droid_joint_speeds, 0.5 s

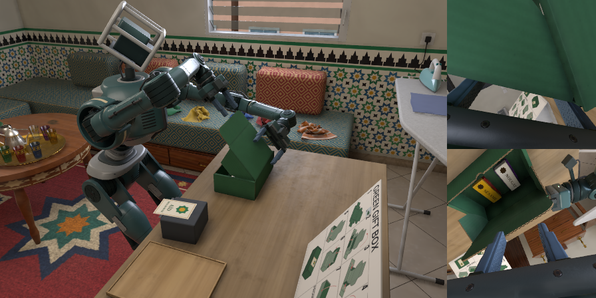R joints 120 6 -85 107 -99 98 -59, 412 51 264, 65 -2 -76, 29 93 22, 50. L joints 69 29 -67 58 142 -78 -30, 552 59 111, -20 -94 -27, 60 10 -79, 103. Torso joints 287. Base. Camera 837 -1051 725, -34 82 -47, 93 37 -2

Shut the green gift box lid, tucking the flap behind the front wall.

[-0.07, 0.03, -0.05, 0.02, -0.07, -0.07, -0.02, 0.54, -0.02, 0.05, 0.00, 0.11, -0.01, 0.07, 0.08, 0.07, 0.000, 0.000, 0.000, 0.000]
